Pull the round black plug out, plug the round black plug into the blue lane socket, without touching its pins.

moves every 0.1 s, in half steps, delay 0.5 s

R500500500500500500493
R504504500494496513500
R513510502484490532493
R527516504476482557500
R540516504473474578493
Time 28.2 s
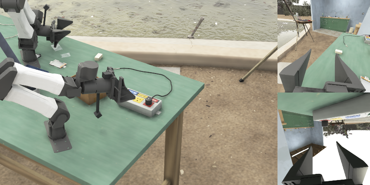C535 R492758622591519537460516590075 L418757762599513497495516401075

R542520505478474581500
R535524506486478573500
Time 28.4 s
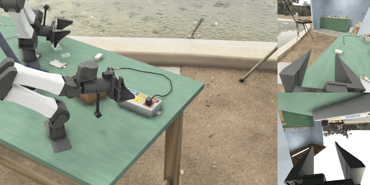C535 R492758622590521537459516590068 L418757762599513497495516401075

R523526507493486550500
R518526509497492530500
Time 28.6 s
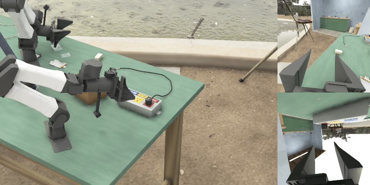C535 R493760622585536539453515587061 L418757762599513497495516401075

R516520508
R513512506
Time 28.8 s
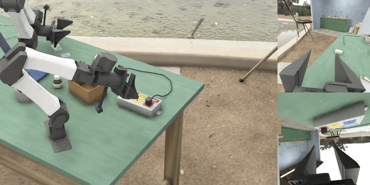C535 R497761623570557542444509582054 L418757762599513497495516401075

R509506504
hold
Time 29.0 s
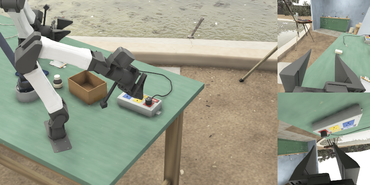C535 R499762623557569544439500579054 L418757762599513497495516401075

hold
hold
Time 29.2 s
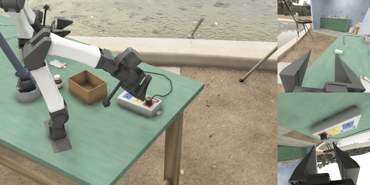C535 R501765624554572544438498579054 L418757762599513497495516401075

R517500511500496496500
R528508520499494493500
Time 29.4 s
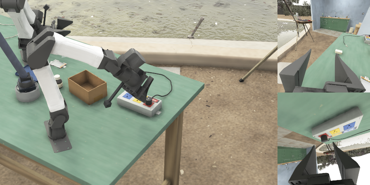C535 R501766624552573544438497579054 L418757762599513497495516401075

R542518532498492490500
R551522541499492488500
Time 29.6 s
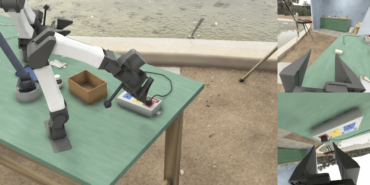C535 R501766624552573543438497579054 L418757762599513497495516401075

R551526541
R545528535
R532522525500498496500
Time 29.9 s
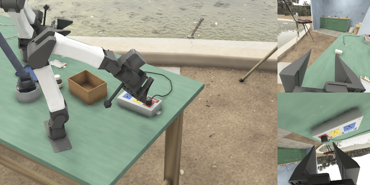C535 R501767624552573544438497578054 L418757762599513497495516401075

R523514518
R517506511
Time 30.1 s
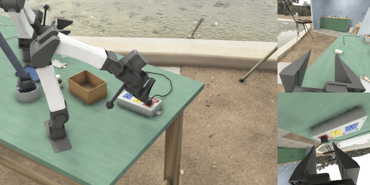C535 R504769627553573544436499577054 L418757762599513497495516401075

hold
hold
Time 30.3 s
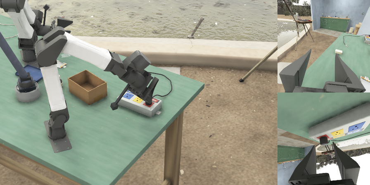C535 R508771630553571545435501576054 L418757762599513497495516401075

R509496504502502496460
R509496504502502496460
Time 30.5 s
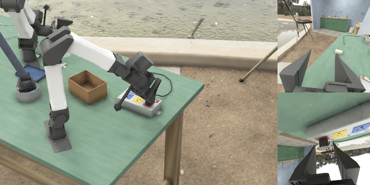C535 R510774632553571546434501575054 L418757762599513497495516401075

R509496504501500498460
R506498501499500497470
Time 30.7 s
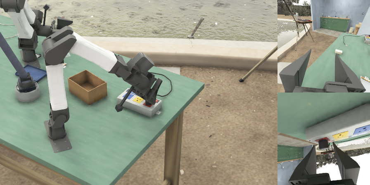C535 R511775632553571546434501575054 L418757762599513497495516401075

hold
R506498501
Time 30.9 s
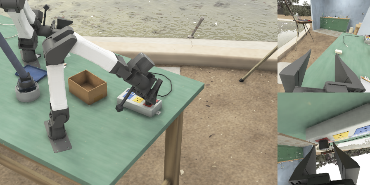C535 R511775632553571546434501575054 L418757762599513497495516401075

hold
hold
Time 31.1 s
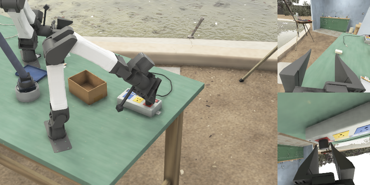C535 R511774633554571546434501575027 L418757762599513497495516401075

R507476504
R506454505502500496500
R508432506503500495500
R510412507504500493500
R510402507504500491500
R507400508
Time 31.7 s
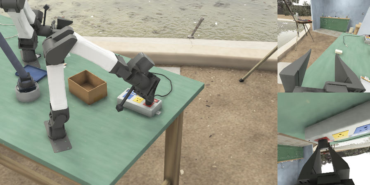C535 R511774633554571546434501575026 L418757762599513497495516401075

R491434509505500494500
R465480512501500503500
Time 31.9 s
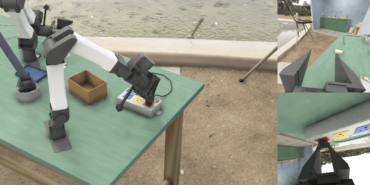C535 R511774633553571546434501575026 L418757762599513497495516401075

R440504526
R423504543501500503500
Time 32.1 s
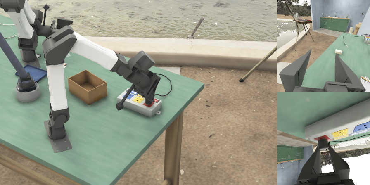C535 R511771633552572545434501575026 L418757762599513497495516401075

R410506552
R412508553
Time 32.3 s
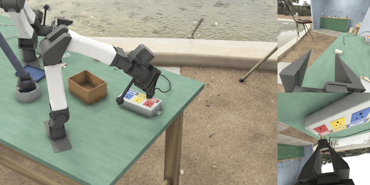C535 R512762633556569546435503576026 L418757762599513497495516401075

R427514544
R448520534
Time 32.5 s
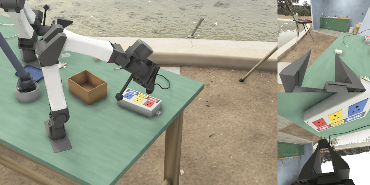C535 R510761634555569546435502576026 L418757762599513497495516401075

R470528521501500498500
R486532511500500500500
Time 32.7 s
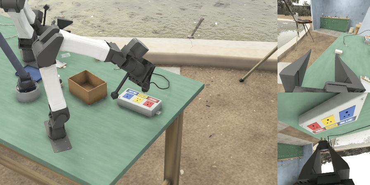C535 R503762638554570546434501575026 L418757762599513497495516401075

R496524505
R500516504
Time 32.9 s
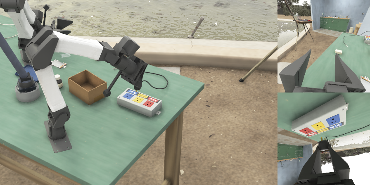C535 R495763643554571546434501575026 L418757762599513497495516401075

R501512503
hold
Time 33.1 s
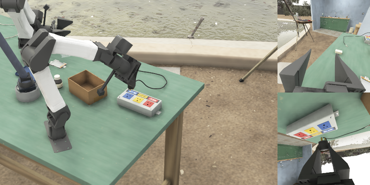C535 R491765645554571546434501575026 L418757762599513497495516401075

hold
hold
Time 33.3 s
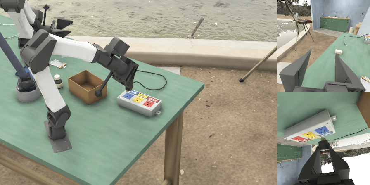C535 R490767646554571546434501575026 L418757762599513497495516401075

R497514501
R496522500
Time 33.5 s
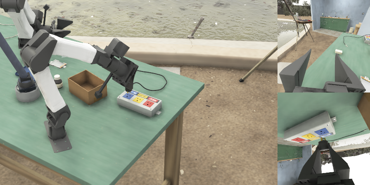C535 R490768646554570546434502575026 L418757762599513497495516401075

R496526500
R496524500
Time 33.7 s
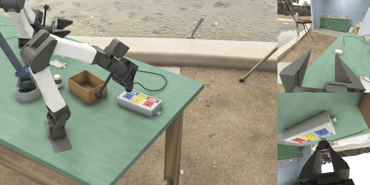C535 R490768646554570546434502575026 L418757762599513497495516401075

R499518502
R499518502
R501518503
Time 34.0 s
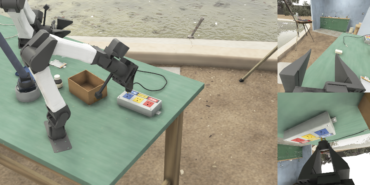C535 R490769646554570546434502575026 L418757762599513497495516401075

R500520500
R495524497
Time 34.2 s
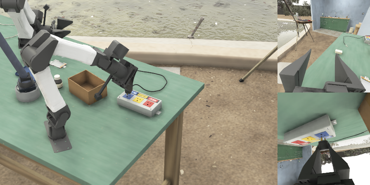C535 R489771645554571546434501575026 L418757762599513497495516401075

R493528496
R492526494
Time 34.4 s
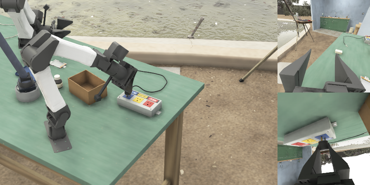C535 R489772645554571546434502575026 L418757762599513497495516401075

hold
hold
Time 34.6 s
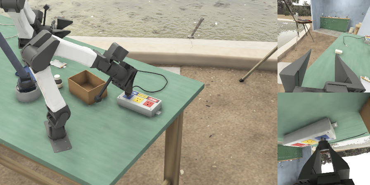C535 R489773646554570546434502575026 L418757762599513497495516401075

R489536495495500506500
R487552491494500508500
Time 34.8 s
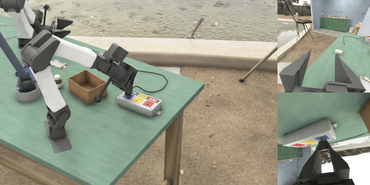C535 R489773646555570546434502575026 L418757762599513497495516401075

R480572486490500511500
R474590481488500514500
